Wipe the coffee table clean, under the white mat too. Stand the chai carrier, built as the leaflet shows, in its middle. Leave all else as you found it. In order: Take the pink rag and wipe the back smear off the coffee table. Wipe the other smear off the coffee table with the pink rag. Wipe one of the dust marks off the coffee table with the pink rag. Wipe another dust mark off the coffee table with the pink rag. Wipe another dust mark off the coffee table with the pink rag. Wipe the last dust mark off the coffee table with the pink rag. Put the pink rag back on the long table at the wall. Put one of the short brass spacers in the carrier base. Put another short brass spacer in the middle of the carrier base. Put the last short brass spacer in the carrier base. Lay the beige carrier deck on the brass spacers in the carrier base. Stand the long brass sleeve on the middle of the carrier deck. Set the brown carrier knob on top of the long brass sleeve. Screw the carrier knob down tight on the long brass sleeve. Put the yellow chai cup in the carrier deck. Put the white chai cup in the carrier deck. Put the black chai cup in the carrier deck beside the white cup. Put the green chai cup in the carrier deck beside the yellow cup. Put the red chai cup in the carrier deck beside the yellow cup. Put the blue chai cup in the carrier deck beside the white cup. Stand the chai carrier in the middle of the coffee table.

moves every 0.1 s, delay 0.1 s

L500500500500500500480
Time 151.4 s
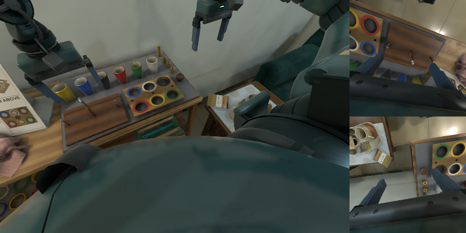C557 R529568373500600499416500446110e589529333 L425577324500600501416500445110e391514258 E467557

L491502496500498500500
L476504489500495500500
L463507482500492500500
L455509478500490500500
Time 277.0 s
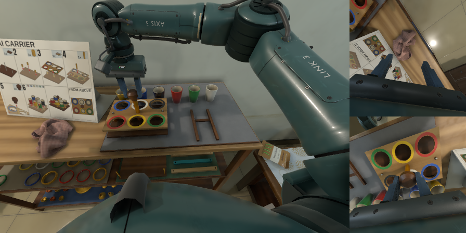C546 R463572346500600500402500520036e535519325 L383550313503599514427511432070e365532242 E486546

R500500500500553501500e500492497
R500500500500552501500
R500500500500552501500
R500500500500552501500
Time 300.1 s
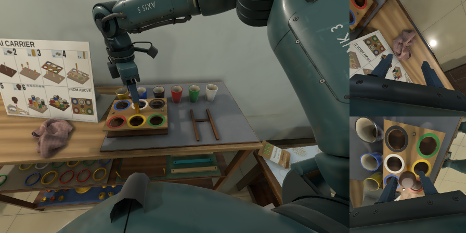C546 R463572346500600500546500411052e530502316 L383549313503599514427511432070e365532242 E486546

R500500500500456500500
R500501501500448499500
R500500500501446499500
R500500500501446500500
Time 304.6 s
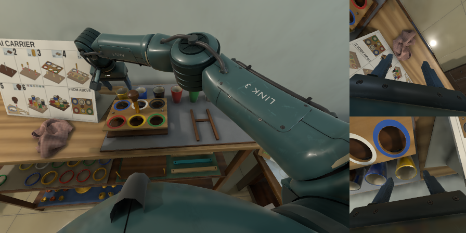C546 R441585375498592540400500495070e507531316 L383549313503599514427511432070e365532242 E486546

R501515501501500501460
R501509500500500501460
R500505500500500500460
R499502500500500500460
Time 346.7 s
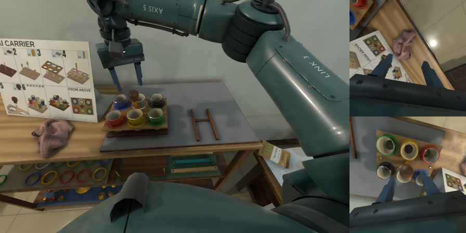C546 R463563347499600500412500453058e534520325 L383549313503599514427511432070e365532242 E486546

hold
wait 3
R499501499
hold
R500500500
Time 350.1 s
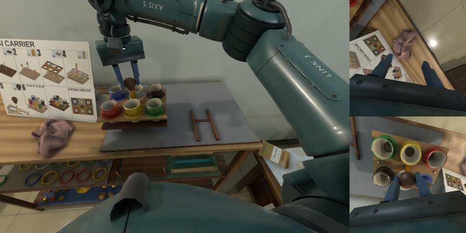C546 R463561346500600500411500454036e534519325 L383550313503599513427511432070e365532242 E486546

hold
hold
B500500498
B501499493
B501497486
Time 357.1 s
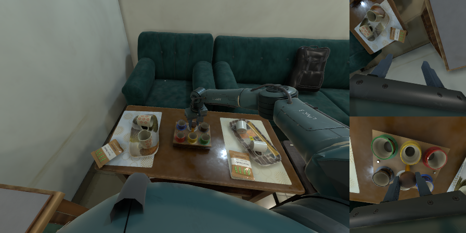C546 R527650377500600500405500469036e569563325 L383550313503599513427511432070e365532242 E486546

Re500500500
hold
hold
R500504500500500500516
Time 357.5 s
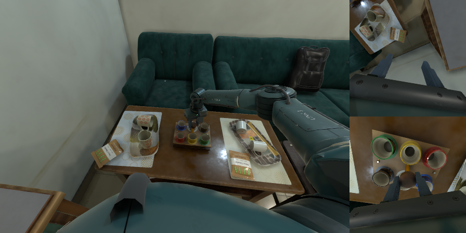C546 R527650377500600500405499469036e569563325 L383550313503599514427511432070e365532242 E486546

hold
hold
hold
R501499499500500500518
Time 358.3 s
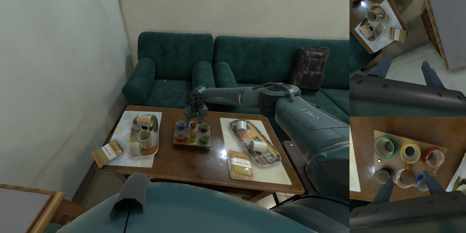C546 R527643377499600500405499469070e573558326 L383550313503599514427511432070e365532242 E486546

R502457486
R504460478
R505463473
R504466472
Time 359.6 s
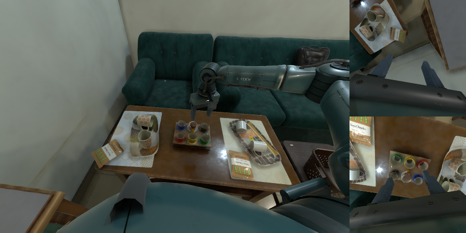C546 R529613360500600500405500469070e591544320 L383550313503599514427511432070e365532242 E486546

R499500501
hold
hold
hold
hold
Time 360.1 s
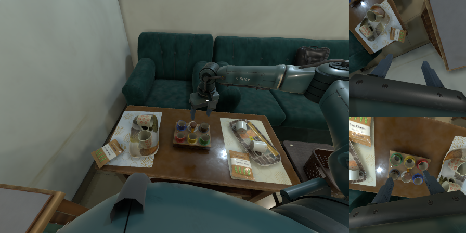C546 R529613360500600500405500469070e590544320 L383550313503599514427511432070e365532242 E486546

hold
hold
hold
hold
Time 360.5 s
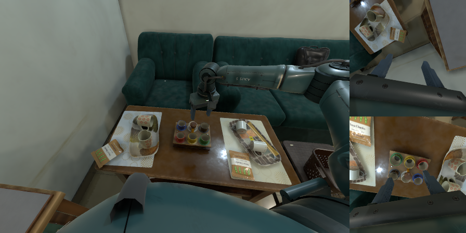C546 R529613360500600500405500469070e590544320 L383550313503599514427511432070e365532242 E486546

hold
hold
hold
hold
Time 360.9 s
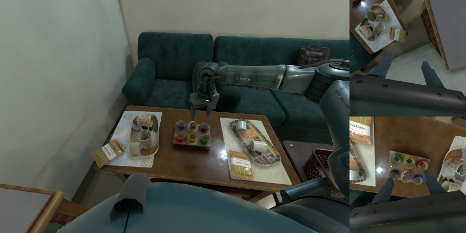C546 R529613360500600500405500469070e590544320 L383550313503599514427511432070e365532242 E486546

done
